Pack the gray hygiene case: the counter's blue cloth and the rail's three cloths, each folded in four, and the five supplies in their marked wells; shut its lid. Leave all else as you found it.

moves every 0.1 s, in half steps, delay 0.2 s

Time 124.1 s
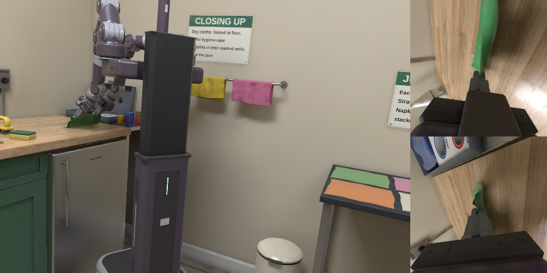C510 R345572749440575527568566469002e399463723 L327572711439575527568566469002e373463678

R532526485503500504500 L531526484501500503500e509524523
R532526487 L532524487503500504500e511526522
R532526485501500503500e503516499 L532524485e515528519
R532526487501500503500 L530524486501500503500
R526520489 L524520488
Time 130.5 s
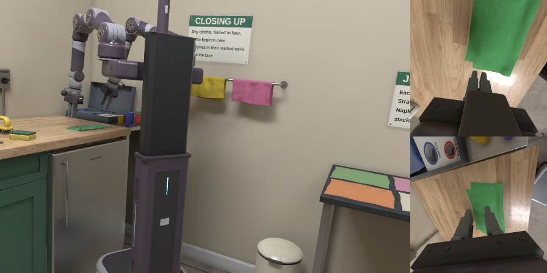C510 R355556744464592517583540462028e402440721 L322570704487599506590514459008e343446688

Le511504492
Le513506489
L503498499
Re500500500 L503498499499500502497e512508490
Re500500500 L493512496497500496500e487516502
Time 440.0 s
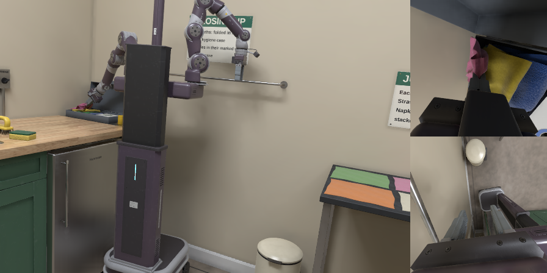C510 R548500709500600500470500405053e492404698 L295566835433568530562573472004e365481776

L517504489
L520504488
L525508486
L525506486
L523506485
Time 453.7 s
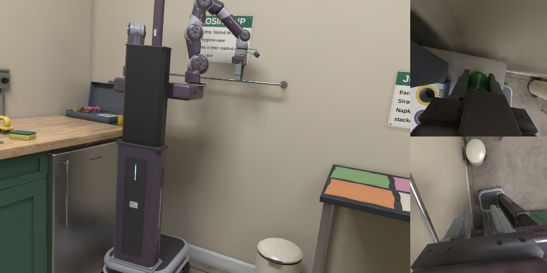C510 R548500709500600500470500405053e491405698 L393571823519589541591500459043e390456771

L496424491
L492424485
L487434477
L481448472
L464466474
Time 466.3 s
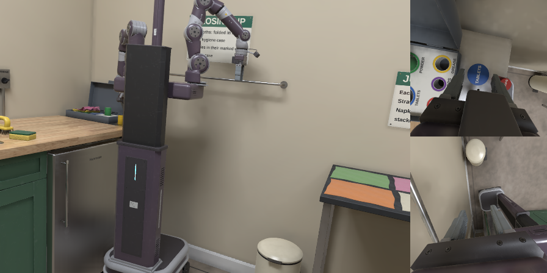C510 R548500709500600500470500405053e491405698 L381570805519589542591500459062e381454763

Re498502499 L504516509500500500500e503516508
L503508504
hold
L501498498
hold
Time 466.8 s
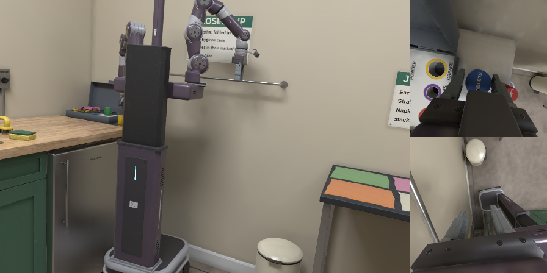C510 R548500709500600500470500405053e491405698 L382575808519589541591500459062e381458766

L500498500500500500497
hold
L500500500500500500497
hold
L501498498500500500497
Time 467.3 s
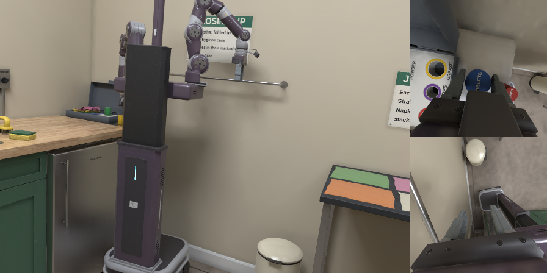C510 R548500709500600500470500405053e491405698 L382575808519589541591500459056e381457766

hold
L501498498500500500497
hold
L500500500500500500497
hold
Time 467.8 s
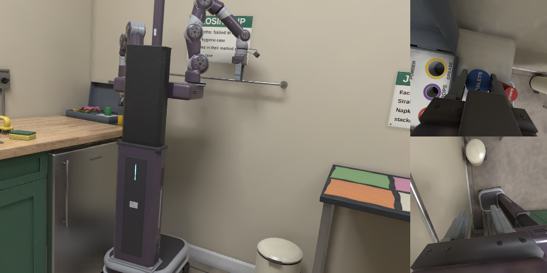C510 R548500709500600500470500405053e491405698 L382575808519589541591500459051e381457766

hold
L500500500500500500497
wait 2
L500484500
L500468500
L498452499
L496446498
L478444500
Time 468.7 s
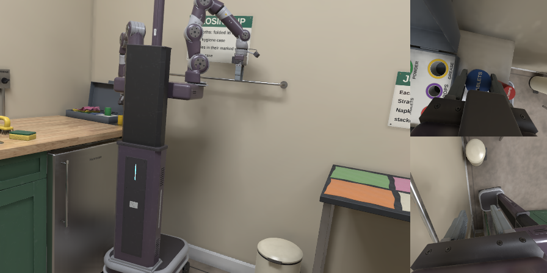C510 R548500709500600500470500405053e491405698 L382571808519589541591500459051e381452764

L460450499
L446466499
L442484499
L439496500
L439498500
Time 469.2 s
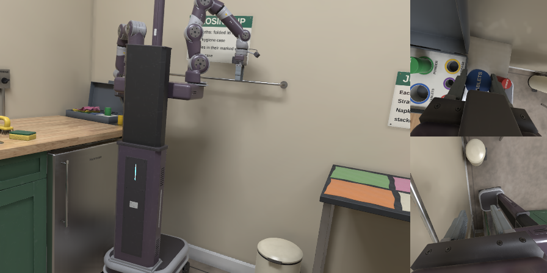C510 R549500709500600500470500405053e491405698 L373559807519589541591500458051e375443763

L438498497
L437498496
L434498497
L433498499e454506501
Re500502500 L433498499e455506499
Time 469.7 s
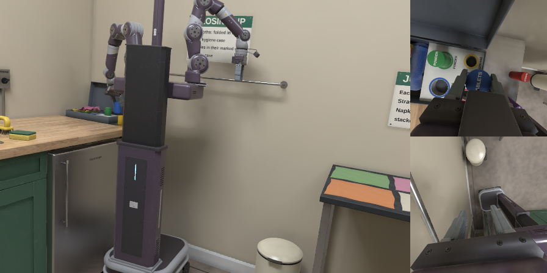C510 R548500709500600500470500405053e491405698 L357559807519589541591499458051e364445763

L434498497e459510497
L432502496e461516493
L428502499e462520496
L434510497e460528495
L443516497e465530498
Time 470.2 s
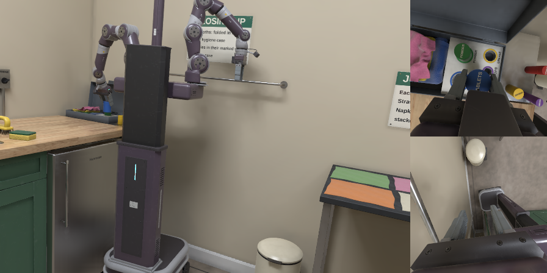C510 R548500709500600500470500405053e492405698 L338559806520589541591499458051e353448762

L464520499e475526500
L487518500
L500510500
hold
hold
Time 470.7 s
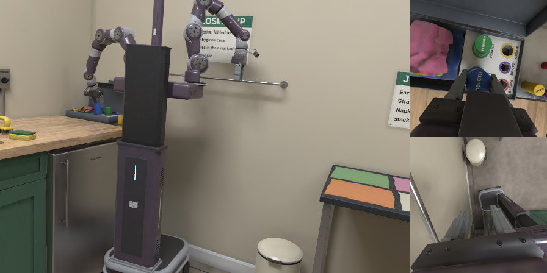C510 R548500709500600500470500405053e492405698 L328564806519589541591499458051e347454762

hold
L501498498
hold
hold
L504496497
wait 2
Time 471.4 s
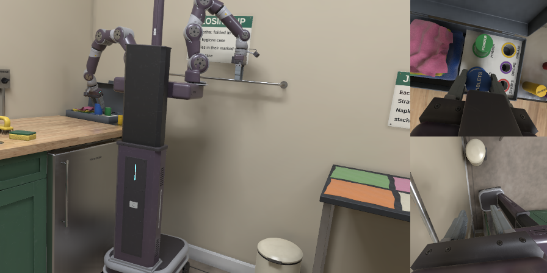C510 R548500709500600500470500405053e491405698 L328564806519589541591500459051e347454762

L501498498
hold
L501500498
L503502499
L503504499
L503508499
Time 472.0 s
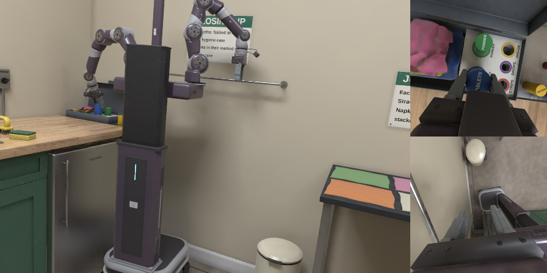C510 R548500709500600500470500405053e492405698 L328565806519589541591500459051e347454762

L501510498
L501512498
L501510498
L503506499
L503502499
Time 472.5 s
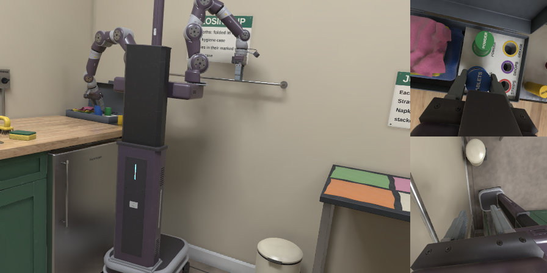C510 R548500709500600500470500405053e492405698 L328568805519589541591499458051e346457763

hold
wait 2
L501500498
L501504498
L503510499
L503512499
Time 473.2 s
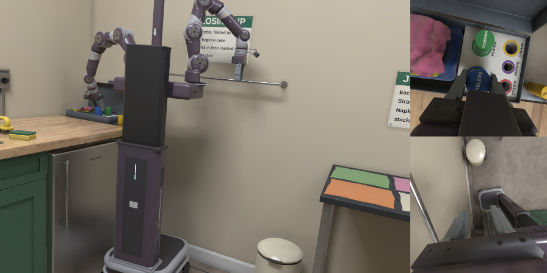C510 R548500709500600500470500405053e492405698 L328569805519589541591500458051e346458763

L503514499
L501512498
L501510498
L501506498
L503502499
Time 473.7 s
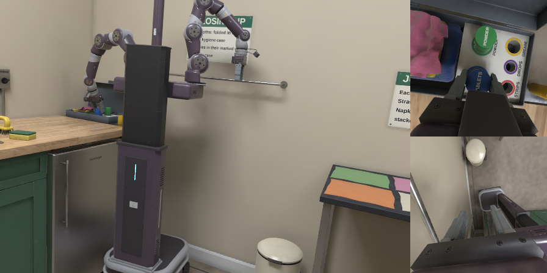C510 R548500709500600500470500405053e492405698 L328573805519589541591500458051e345461763

hold
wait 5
L504500502
hold
L503502499
hold
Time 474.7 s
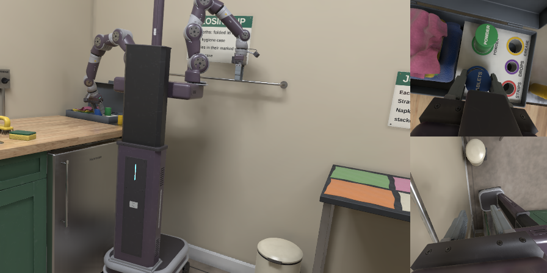C510 R548500708500600500470500405053e492405698 L328574806519589541591500459051e345462764

hold
hold
L502500501500500500514
hold
hold
L503498499
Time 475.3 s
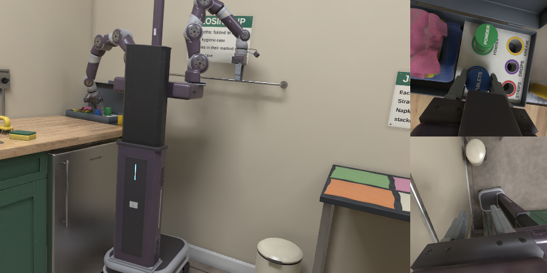C510 R548500709500600500470500405053e492405698 L328574806519589541591499458065e345462764

hold
hold
hold
hold
L499480497
L498460495
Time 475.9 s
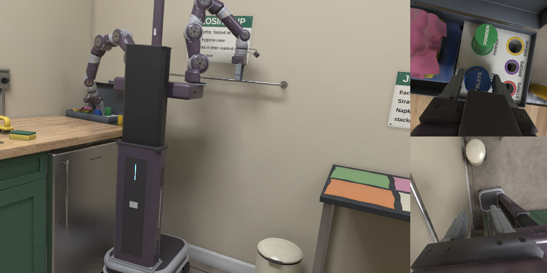C510 R548500709500600500470500405053e491405698 L328574806519589541591500459065e345462763

L498450490
L499452488
L498454487
L497458489
L497472492
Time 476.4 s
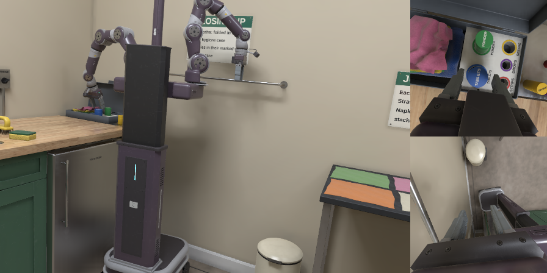C510 R548500709500600500470500405053e491405698 L327563803519589541591500459065e347453760

hold
hold
hold
L515492492502500501497
L532486483
L551480470500500500497
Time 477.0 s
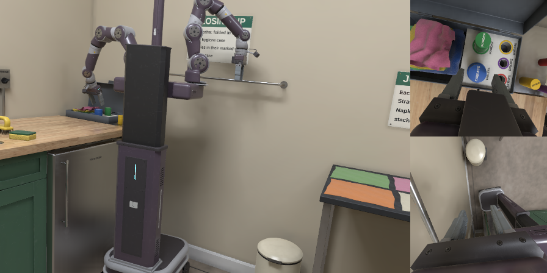C510 R548500709500600500470500405053e491405698 L327560802519589541591500458065e348449759

L565480462
L571484458500500500497
L571490458
L570494460499500497497
L569500459e532484483
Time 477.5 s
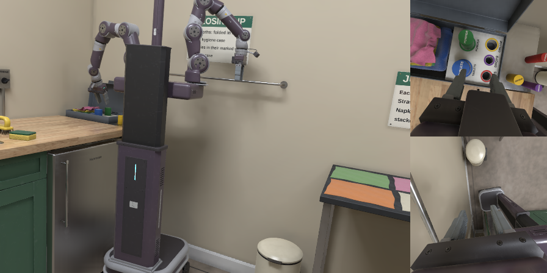C510 R548500709500600500470500405053e491405698 L341556794518589542591501459056e358441754

L568508461498502499497e525492486
Re500498500 L568516461e533504481
Re504498502 L568524461e540516476
Re498506499 L565530462e524512488
L555528468
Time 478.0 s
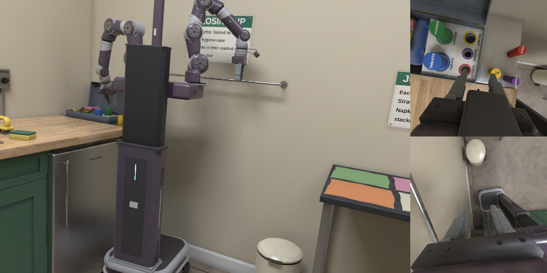C510 R548500709500600500470500405053e492404698 L359558784518589541591500459050e367441748

Re498502499 L539524477e521520486
L519512490
L507504495
hold
hold
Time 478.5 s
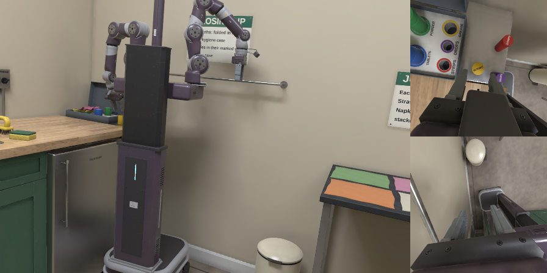C510 R548500708500600500470500405053e491405697 L369563778519589541591500459050e371444746

hold
hold
L499500502
hold
L499498502
hold
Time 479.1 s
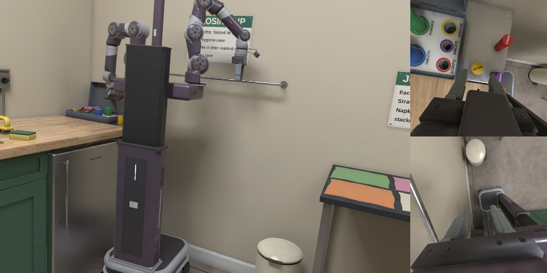C510 R548500708500600500470500405053e491405698 L369564778519589541591500458050e370445746

hold
hold
L501506503
L503514506
L503522511
L504526513
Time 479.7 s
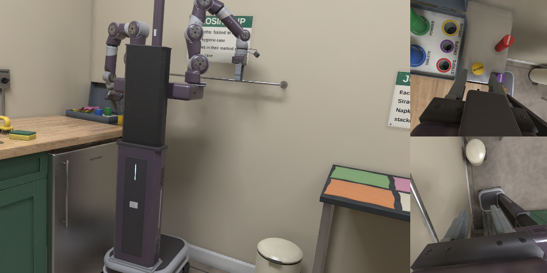C510 R548500708500600500470500405053e491405698 L369565778519589541591500459050e370446747

L506530514
L506530514
L506530514
L507528513
L506522510
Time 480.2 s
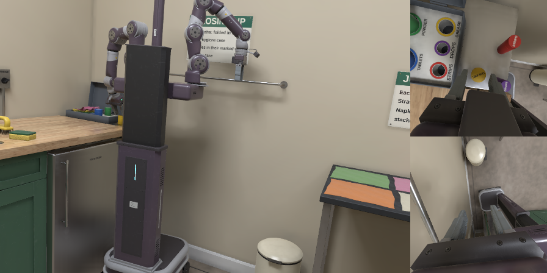C510 R548500709500600500470500405053e491405698 L370573782519589541591500458050e370454750

L503516506
L502508505
L502502501
hold
hold
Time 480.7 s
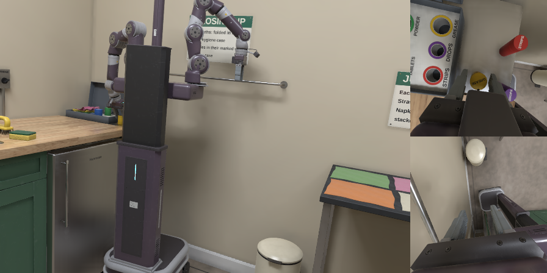C510 R548500709500600500470500405053e491405698 L371577784519589541591500458050e371457752

L500498500500500500497
hold
L500500500500500500497
hold
L500500500500500500497
hold
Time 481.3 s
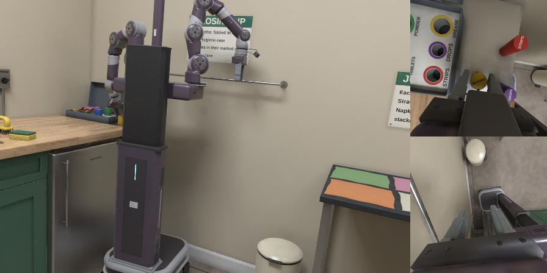C510 R548500709500600500470500405053e491405698 L371577784519589541591500458044e371457752

L500498500500500500497
hold
L503498499500500500497
hold
L500500500500500500497
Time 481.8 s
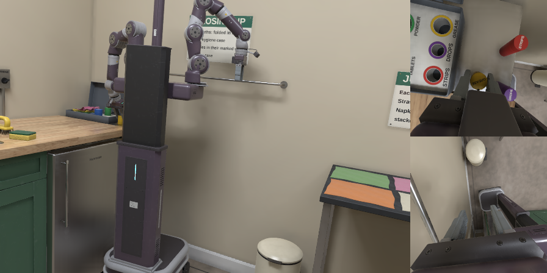C510 R548500709500600500470500405053e491405698 L371577784519589541591500458035e371457752

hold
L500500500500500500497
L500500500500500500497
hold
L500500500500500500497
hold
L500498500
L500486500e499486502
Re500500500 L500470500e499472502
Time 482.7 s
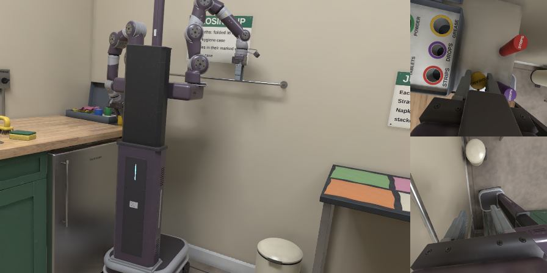C510 R548500708500600500470500405053e491405698 L371577784519589541591500458035e371457752

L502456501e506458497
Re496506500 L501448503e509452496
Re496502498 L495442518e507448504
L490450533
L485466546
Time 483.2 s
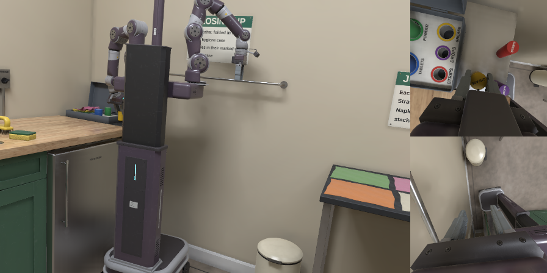C510 R548500709500600500470500405053e491405698 L371567784519589541591500459036e372447751

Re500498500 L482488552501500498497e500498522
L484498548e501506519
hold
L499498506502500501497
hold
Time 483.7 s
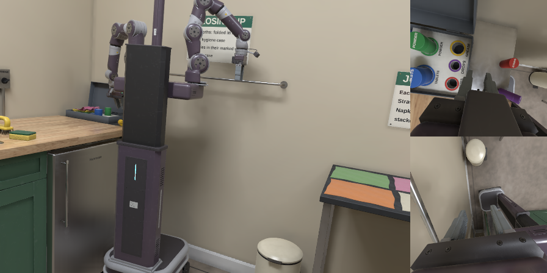C510 R548500709500600500470500405053e491405698 L367562796519589541591499458029e372445756

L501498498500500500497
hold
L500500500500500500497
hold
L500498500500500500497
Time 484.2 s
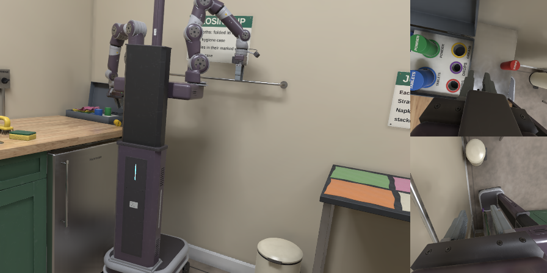C510 R548500708500600500470500405053e491405698 L367561796519589541591500458020e372445756

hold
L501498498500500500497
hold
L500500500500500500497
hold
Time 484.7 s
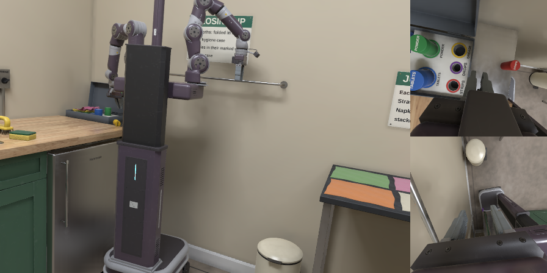C510 R548500709500600500470500405053e491405698 L367561796519589541591500458014e372445756

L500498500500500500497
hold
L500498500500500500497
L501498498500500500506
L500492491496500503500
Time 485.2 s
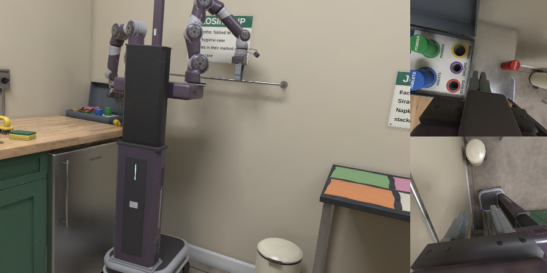C510 R548500709500600500470500405053e491405698 L367561796519589541591500458000e372444756

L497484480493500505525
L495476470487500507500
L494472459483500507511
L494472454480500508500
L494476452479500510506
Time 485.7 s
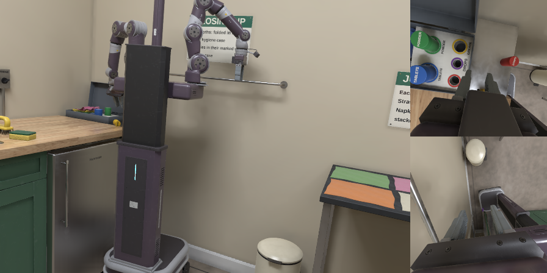C510 R548500709500600500470500405053e491405698 L366558791516592535591500459045e373438755

L495478450477500510500
L496480451477500510504
L499486459481500510500
L500492470486500506500
L500496482492500503500
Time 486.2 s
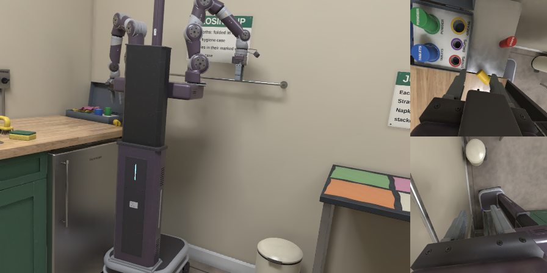C510 R548500709500600500470500405053e491405698 L365552779508598518591500459055e374428755

hold
hold
hold
hold
L514500507502498501500
L528500515503494499497
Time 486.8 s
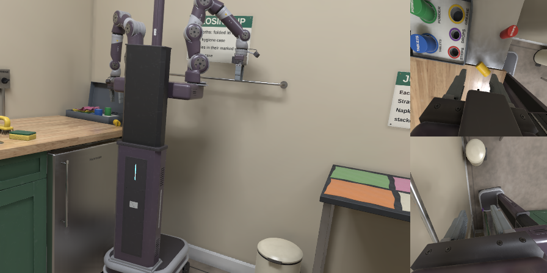C510 R548500709500600500470500405053e491405698 L365551776506599513591500459055e373427756

L545500521506490497500
L555502529511486497496
L560504531513484498500
L560504531511484497500
Re500498500 L557510530512486495500e542520484
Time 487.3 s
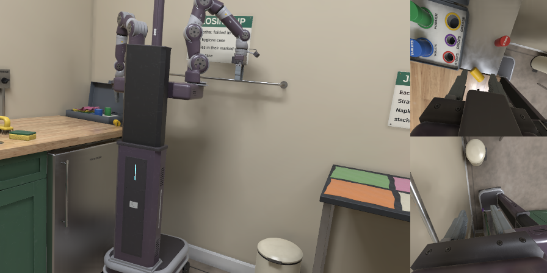C510 R548500709500600500470500405053e491405698 L375552781505598519594501467050e384429753

Re504498502 L555518529512488495500e533524492
Re504498502 L553526528512488495500e527530505
Re504498502 L551532527512488495500e525534513
L541532521511488497500e518532514
Re498502499 L528524515508492497500e513526509
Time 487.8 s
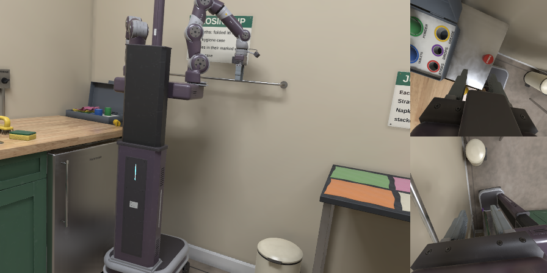C510 R548500708500600500470500405053e492404698 L389556789506596529598501479050e393436753

L514512507505496498500e506514505
Le501504503
hold
L500500500
hold
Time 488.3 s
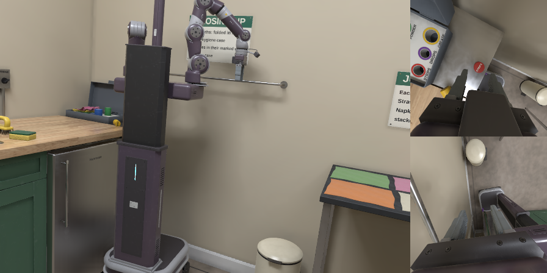C510 R549500709500600500470500405053e491405698 L394561792505594534599500484050e395440754

L500502504497504501500
L499502506495508502500
L499506511493514501500
L499510511492516503500
L499516511489518503500e493508535
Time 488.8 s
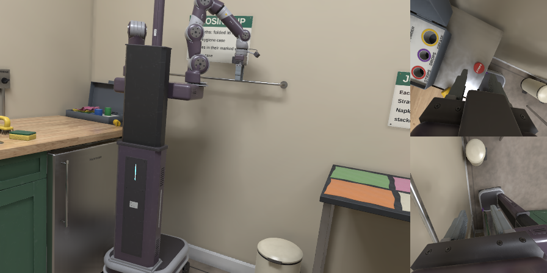C510 R549500708500600500470500405053e491405698 L394561793507595530598500478050e394440758

L499518511489518503500e496512534
L502520510492518503500
L503522506495516502500
L503528506495512502500
L502534505496508503500
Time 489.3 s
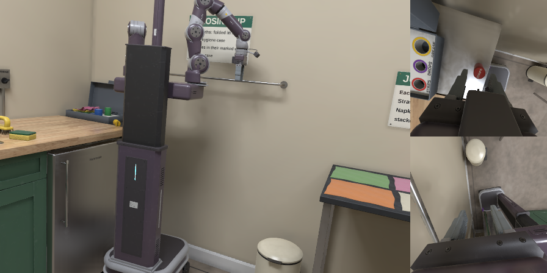C510 R549500709500600500470500405053e492404698 L395567795508597521593500463050e393443767

Re500498500 L503536504497506501500e503538504
L503534504
L503526504
L503518504
L501510503
